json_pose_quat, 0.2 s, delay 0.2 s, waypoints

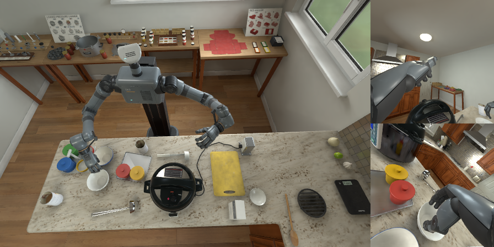R 587 -243 163, 4 2 -100, 86 50 5, 43, tips 17 17 124, 26 76 124, 6 77 124, -15 76 121. L 506 400 441, 31 -86 -41, -75 5 -66, 0, tips 67 -95 80, 27 -81 105, 6 -85 111, -16 -79 106. Base. Camera 899 373 1272, -51 -4 -86, -4 100 -1
{"right": {"position": [0.587, -0.243, 0.163], "rotation": [0.013, 0.497, 0.867, 0.022], "gripper": 0.043, "thumb": [0.017, 0.017, 0.124], "index": [0.026, 0.076, 0.124], "middle": [0.006, 0.077, 0.124], "ring": [-0.015, 0.076, 0.121]}, "left": {"position": [0.506, 0.400, 0.441], "rotation": [0.109, 0.441, -0.715, 0.531], "gripper": 0.000, "thumb": [0.067, -0.095, 0.080], "index": [0.027, -0.081, 0.105], "middle": [0.006, -0.085, 0.111], "ring": [-0.016, -0.079, 0.106]}, "base": [0.000, 0.000, 0.000]}

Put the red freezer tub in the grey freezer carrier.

{"right": {"position": [0.589, -0.189, 0.150], "rotation": [0.010, 0.486, 0.874, 0.012], "index": [0.026, 0.077, 0.124], "middle": [0.006, 0.076, 0.125], "ring": [-0.015, 0.077, 0.121]}, "left": {"rotation": [0.112, 0.439, -0.715, 0.532], "index": [0.027, -0.081, 0.104], "middle": [0.006, -0.085, 0.110], "ring": [-0.016, -0.078, 0.106]}}
